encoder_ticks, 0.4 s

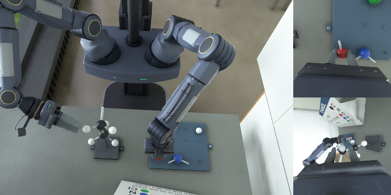R joints 31 33 23 92 38 60 153, 528 -157 261, 20 88 -43, -2 -44 -90, 41. L joints 4 55 18 88 -52 51 45, 538 138 40, 5 5 -100, -2 100 5, 34. Torso joints 494. Base. Camera 887 68 1043, -53 1 -85, -4 100 3
2406,2420,2307,3090,2485,2735,3791,41,2093,2678,2249,3044,1460,2629,2557,34,494,0,0,2048

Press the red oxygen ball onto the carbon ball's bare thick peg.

2449,2305,2298,3074,2425,2844,3736,41,1989,2606,2209,3176,1305,2597,2646,24,494,0,0,2048
